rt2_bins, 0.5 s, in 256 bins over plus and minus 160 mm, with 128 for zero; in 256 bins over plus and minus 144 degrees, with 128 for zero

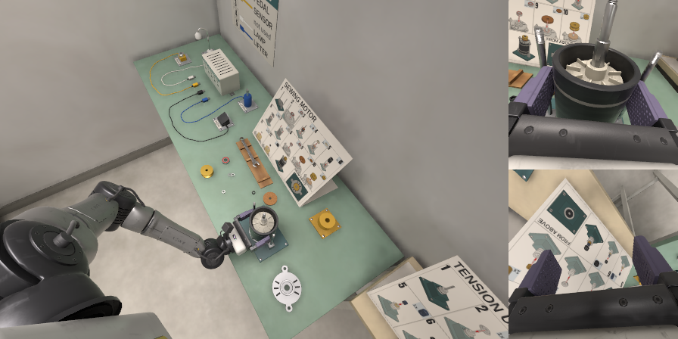R 325 -512 1108, 18 1 -98, -71 69 -13, 94. L 369 191 946, 97 -26 1, -26 -97 0, 94. Base. Head 45 61. Camera 206 46 1731, 34 34 -88, 71 -71 0

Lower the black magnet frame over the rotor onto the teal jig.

0 128 128 128 128 128 128 0 120 130 124 128 128 128 0 128 128 128 128 128
